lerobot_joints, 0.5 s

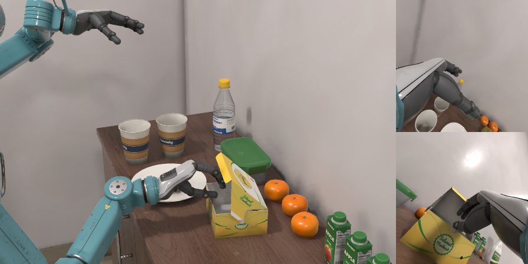R joints 35 13 -40 107 -58 -58 67, 643 -134 93, 85 -17 -51, 50 -10 86, 17, tips 15 31 125, 21 63 125, 4 63 125. L joints 106 53 -51 138 48 -97 142, 522 177 392, 70 -61 -36, -67 -74 -3, 96, tips 15 12 123, 21 -106 124, 4 -106 125. Torso joints 191. Camera 230 -1253 799, 28 86 -43, 95 -32 -1
{"right_j1.pos": 34.7, "right_j2.pos": 13.3, "right_j3.pos": -40.4, "right_j4.pos": 106.8, "right_j5.pos": -57.7, "right_j6.pos": -57.8, "right_j7.pos": 66.9, "right_grip.pos": 18, "right_thumb_x.pos": 15.0, "right_thumb_y.pos": 30.7, "right_thumb_z.pos": 124.6, "right_index_x.pos": 21.3, "right_index_y.pos": 62.7, "right_index_z.pos": 124.9, "right_middle_x.pos": 4.1, "right_middle_y.pos": 63.0, "right_middle_z.pos": 125.3, "left_j1.pos": 106.5, "left_j2.pos": 53.4, "left_j3.pos": -50.9, "left_j4.pos": 138.1, "left_j5.pos": 48.4, "left_j6.pos": -96.9, "left_j7.pos": 141.5, "left_grip.pos": 100, "left_thumb_x.pos": 15.1, "left_thumb_y.pos": 11.9, "left_thumb_z.pos": 123.1, "left_index_x.pos": 21.2, "left_index_y.pos": -105.6, "left_index_z.pos": 124.3, "left_middle_x.pos": 4.1, "left_middle_y.pos": -106.1, "left_middle_z.pos": 125.3, "t1.pos": 190.7}

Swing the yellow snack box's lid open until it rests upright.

{"right_j1.pos": 37.0, "right_j2.pos": 12.7, "right_j3.pos": -39.2, "right_j4.pos": 105.1, "right_j5.pos": -53.6, "right_j6.pos": -57.6, "right_j7.pos": 64.3, "right_grip.pos": 30, "right_thumb_x.pos": 14.9, "right_thumb_y.pos": 26.0, "right_thumb_z.pos": 124.6, "right_index_x.pos": 21.3, "right_index_y.pos": 66.8, "right_index_z.pos": 125.7, "right_middle_x.pos": 4.0, "right_middle_y.pos": 67.7, "right_middle_z.pos": 125.3, "left_j1.pos": 106.5, "left_j2.pos": 53.4, "left_j3.pos": -50.9, "left_j4.pos": 138.1, "left_j5.pos": 48.4, "left_j6.pos": -96.9, "left_j7.pos": 141.5, "left_grip.pos": 100, "left_thumb_x.pos": 15.1, "left_thumb_y.pos": 11.9, "left_thumb_z.pos": 123.1, "left_index_x.pos": 21.2, "left_index_y.pos": -105.6, "left_index_z.pos": 124.3, "left_middle_x.pos": 4.1, "left_middle_y.pos": -106.1, "left_middle_z.pos": 125.3, "t1.pos": 190.7}
